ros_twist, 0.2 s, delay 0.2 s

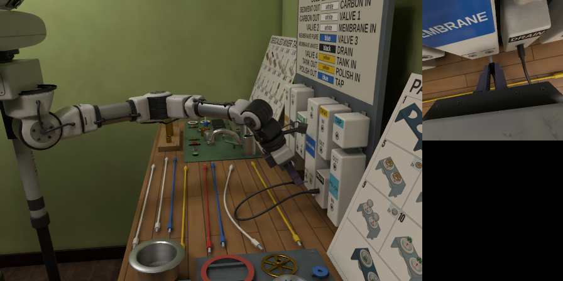R 938 -58 82, 50 1 -87, 1 -100 0, 11. Base. Camera 659 -950 505, 5 95 -31, 100 -6 -4

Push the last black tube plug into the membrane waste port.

twist: {linear: {x: 0.036, y: 0.002, z: 0.001}, angular: {x: 0.00, y: 0.00, z: 0.00}}
gripper: {position: 0.000}
cmd_vel: {linear: {x: 0.000, y: 0.000}, angular: {z: 0.00}}
